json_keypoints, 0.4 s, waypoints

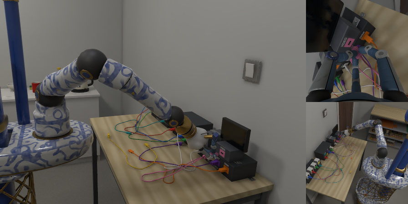R 638 -334 95, 73 -1 -68, -68 -1 -73, 10, tips 0 -7 141, 15 4 144, -16 3 144. Base. Camera 59 -1051 547, 38 88 -27, 92 -39 4
{"arm": {"points": [549.9, -332.1, 177.0, 647.8, -333.5, 105.9, 627.3, -333.7, 84.1], "thumb": [0.0, -7.0, 140.6], "index": [15.4, 3.6, 144.4], "middle": [-15.7, 3.5, 144.2]}, "base": [0.0, 0.0, 0.000]}

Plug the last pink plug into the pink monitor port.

{"arm": {"points": [563.2, -335.6, 179.4, 656.0, -334.9, 102.6, 642.0, -335.2, 88.3], "thumb": [0.0, -6.9, 141.6], "index": [-4.5, 1.3, 134.4], "middle": [4.2, 1.2, 134.2]}}
